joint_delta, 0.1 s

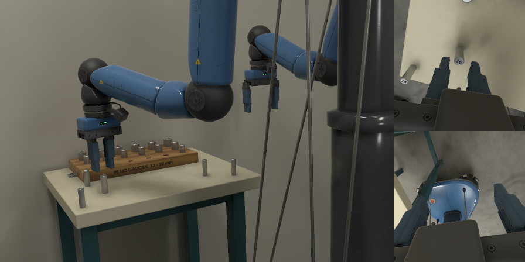R joints -4 17 96 0 -113 4, 526 -182 140, 0 0 -100, 0 -100 0, 94. L joints 31 -2 108 0 -105 -18, 373 389 73, 0 0 -100, 21 -98 0, 28. Torso joints 807. Base. Camera -715 649 358, 89 -42 -19, -44 -90 -5

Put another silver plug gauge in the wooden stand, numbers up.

L501498485499517499500 B500500500
